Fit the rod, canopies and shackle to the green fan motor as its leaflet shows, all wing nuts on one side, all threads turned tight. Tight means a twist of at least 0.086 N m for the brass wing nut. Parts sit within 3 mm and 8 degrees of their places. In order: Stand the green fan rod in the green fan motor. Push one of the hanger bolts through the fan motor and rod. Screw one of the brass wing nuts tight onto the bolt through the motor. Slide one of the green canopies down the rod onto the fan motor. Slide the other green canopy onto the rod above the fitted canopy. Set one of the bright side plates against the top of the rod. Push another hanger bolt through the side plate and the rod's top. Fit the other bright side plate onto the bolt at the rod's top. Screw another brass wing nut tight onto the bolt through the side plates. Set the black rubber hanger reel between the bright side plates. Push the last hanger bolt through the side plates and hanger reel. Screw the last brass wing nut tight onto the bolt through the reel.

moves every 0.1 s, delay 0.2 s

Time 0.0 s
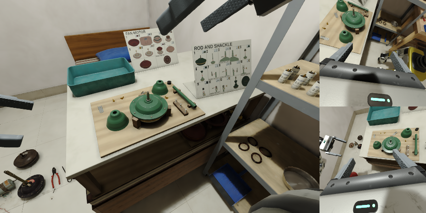C541 R510511309439564547568512572110e598518305 L432550294571561536550492414110e380563220 E478541

hold
R500497500 L500497500
R500491500e500491500 L500491500e500491500
R500485500e501484499 L500485500e500484499
R500484500e501483499 L500484500e500483499
R500490500e501490500 L500490500e500489499
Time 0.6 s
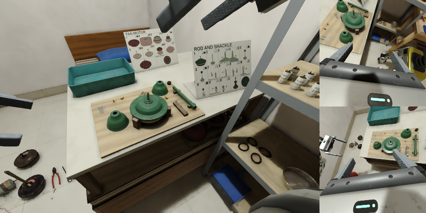C541 R510510309439564547568512572110e598519305 L432550294571560536550492414110e380564220 E478541

R500497500
hold
hold
hold
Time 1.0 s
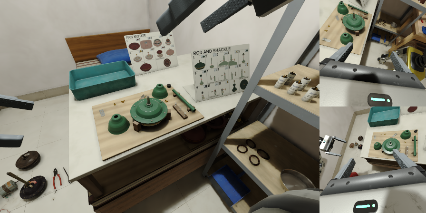C541 R510511309439564547568512572110e598518305 L432550294571561536550492414110e380563220 E478541

L500500500
L500502502499498501500
L499505508497494502500
L497510517495488503500
L495514525493482505500
L492516531493476506500e498491510
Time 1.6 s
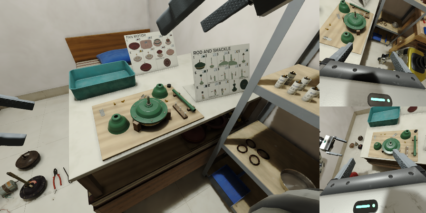C541 R510511309439564547568512572110e598518305 L432551295569562538554492416110e380562220 E478541

L490516535494472506500e498488512
L487514537497470506500e498488512
L486509537500469506500e498487513
L485505534504471505500e499487512
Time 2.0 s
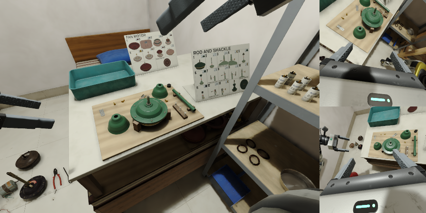C541 R510511309439564547568512572110e598518305 L429558308549571550579489439110e380559225 E478541

L486500531507474504500e499487511
L488497526508478502500e499488509
L492495520508484501500e499490507
L495495514507489501500e499493504
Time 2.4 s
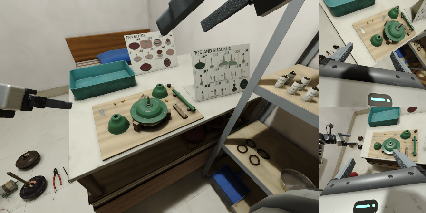C541 R510511309439564547568512572110e598518305 L423560323518572567597497477110e379554230 E478541

L497497508505494501500e500496502
hold
hold
hold
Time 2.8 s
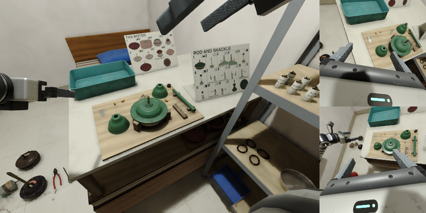C541 R510511309439564547568512572110e598518305 L420559329504564576600500495110e379550233 E478541

hold
R499500501
R496501506
R491503514500500501500
R485506524500499502500
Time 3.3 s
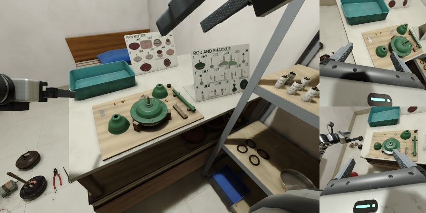C541 R510511309439564547568512572110e598518305 L420559329504564577600500494110e379551233 E478541

R480511533500499502500e487515512
R476519541e484520515
R473527547501501501500e485524514
R473536550502501500500e484528513 L500499500
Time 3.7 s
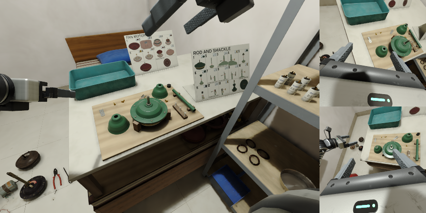C541 R503515321437563546567514573110e595522308 L420559329504564576600500494110e379550233 E478541

R475545549503501499500e484533510
R478552546504501497500e486534507
R481555540504501496500e487532504
R485554531504501495500e488531502
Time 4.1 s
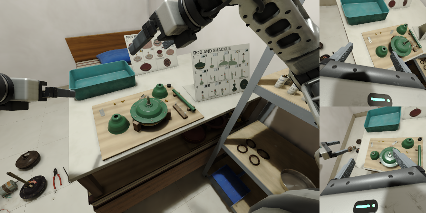C541 R492532341438562548568511573110e588534314 L420558329504564576600500494110e379550233 E478541

R489548523504500495500e490528500
R492539516503499496500e494523498
R496526509502500497500
R498513504
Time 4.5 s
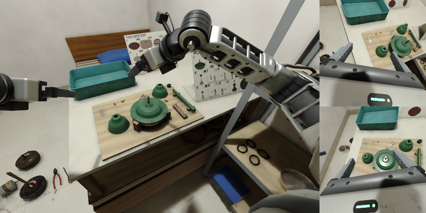C541 R486553354443564551568502573110e583546315 L420558329504564576600500494110e379550232 E478541

hold
hold
hold
Le502507501
Le507518504
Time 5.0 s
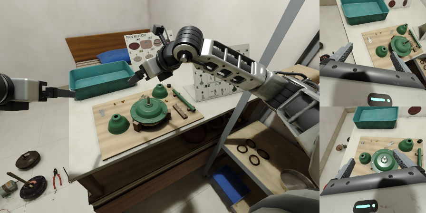C541 R485559356444564552568500573110e581550314 L420559329504564576600500494110e379550233 E478541

Le512526508
Le515529509
Le518529510
Le520528511
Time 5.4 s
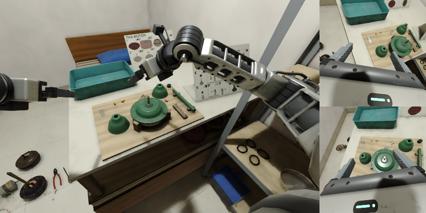C541 R485558356444564552568500573110e581550314 L420558329504564577600500494110e382557234 E478541

Le523528511
Le525527512
L500500500500499500500e524522511
Le514512507
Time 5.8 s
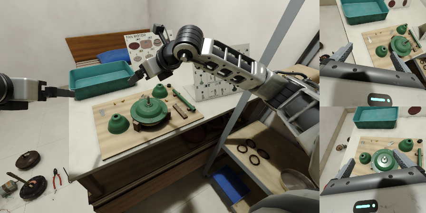C541 R485558356444564552568500573110e581550314 L420558329504564576600500494110e390569239 E478541

hold
hold
hold
Re499506499
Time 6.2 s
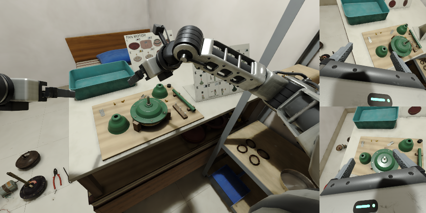C541 R485558356444564552568500573110e581550314 L420559329504564576600500495110e397575242 E478541

Re492517498
Re487527497
Re483529496
Re480530494
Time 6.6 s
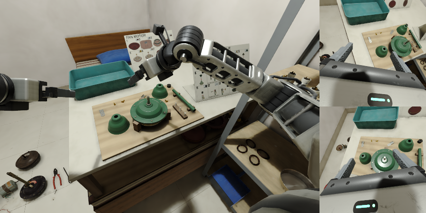C541 R485558356444564552568500573110e580554314 L420559329504564576600500495110e397575242 E478541

R500500500501500500500e478531492
R500500500e476529492
Re473527491
Re470525490
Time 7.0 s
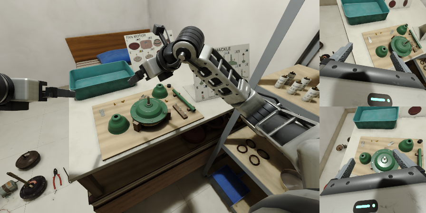C541 R485558355444564552568500573110e572566312 L420559329504564576600500495110e397575242 E478541

Re476519492
R500501500
hold
hold
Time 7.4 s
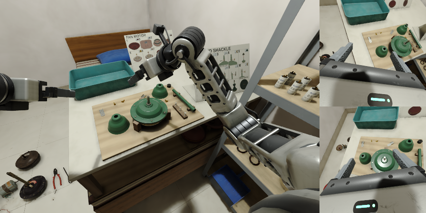C541 R485558356444564552568500573110e561576308 L420558329504564576600500495110e397575242 E478541

hold
B499500498
B493500489
B483500474
R502499499 L502499499 B472501458
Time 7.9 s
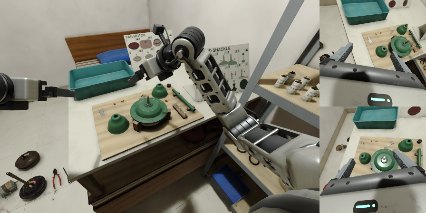C542 R485558355444564552568500573110e560577307 L420558329504564576600500495110e397575241 E478541

B463502445
R502499499 L501499500 B457503436
B454503431
L501500500 B454503430
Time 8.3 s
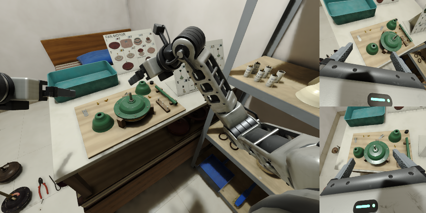C541 R485558356444564553568500573110e560577307 L420558329504564576600500495110e397575242 E478541

B457503433
B461502440
B468501451
L499500500 B477501465
